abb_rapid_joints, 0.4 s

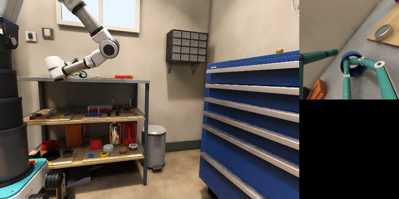R joints 23 45 -86 110 -54 -92 -83, 522 -217 896, 94 -32 -12, -19 -19 -96, 20, tips 0 -35 199, -4 6 199, -2 -6 197. Torso joints 408. Base. Camera -746 -520 849, 98 -18 -13, -18 -98 3
MoveAbsJ [23.4,44.5,-85.5,109.7,-54.3,-92.1,-82.9], vmax, fine, tool0;
g_MoveTo 20.1;
Set_thumb [0.0,-35.3,198.8];
Set_index [-4.4,6.4,198.9];
Set_middle [-2.0,-5.9,197.3];
Set_torso [408.2];
Set_base [0.0,0.0,0.0];

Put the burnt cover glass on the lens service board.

MoveAbsJ [22.0,44.7,-85.6,114.9,-53.2,-94.5,-86.5], vmax, fine, tool0;
g_MoveTo 18.7;
Set_thumb [0.0,-35.9,198.9];
Set_index [-5.2,5.1,199.1];
Set_middle [-1.2,-4.8,197.6];
